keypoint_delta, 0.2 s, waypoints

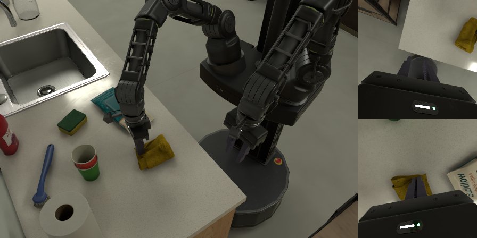R -136 894 660, 3 100 -6, -41 6 91, 3. L 166 770 556, -10 99 2, -64 -8 77, 36. Camera 917, 0 74 67, 100 0 0

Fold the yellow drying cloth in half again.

R499493503498501504501500496 L500500500
